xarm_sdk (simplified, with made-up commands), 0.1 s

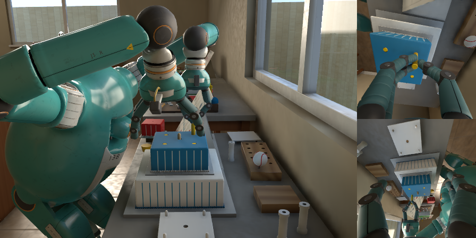R 412 -306 272, -7 42 -91, -98 -18 0, 126, tips 0 -72 145, 12 71 147, -12 71 147. L 403 -14 225, -1 -3 -100, 93 36 -2, 0, tips 0 10 145, 12 -6 146, -12 -9 146. Base. Camera 623 -940 474, -27 93 -26, 96 28 -2
right.set_servo_cartesian([412.0, -305.6, 271.6, -179.9, 24.9, -79.5])
right.set_gripper_position(850)
right.move_thumb(0.0, -72.2, 145.4)
right.move_index(11.5, 70.8, 146.9)
right.move_middle(-11.5, 70.9, 147.0)
left.set_servo_cartesian([403.4, -14.4, 224.7, -178.8, 1.5, 111.3])
left.set_gripper_position(0)
left.move_thumb(0.0, 9.7, 144.6)
left.move_index(11.5, -6.0, 145.8)
left.move_middle(-11.5, -8.7, 145.5)
base.move(0.0, 0.0, 0.0)

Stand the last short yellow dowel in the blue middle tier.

right.set_servo_cartesian([412.4, -305.5, 271.2, -179.9, 24.9, -79.6])
right.move_thumb(0.0, -72.2, 145.7)
right.move_index(11.5, 71.1, 146.8)
right.move_middle(-11.5, 71.2, 147.0)
left.set_servo_cartesian([403.4, -14.4, 212.7, -178.7, 1.4, 111.2])
left.move_thumb(0.0, 3.5, 141.8)
left.move_index(11.5, -2.7, 144.2)
left.move_middle(-11.5, -2.0, 142.8)
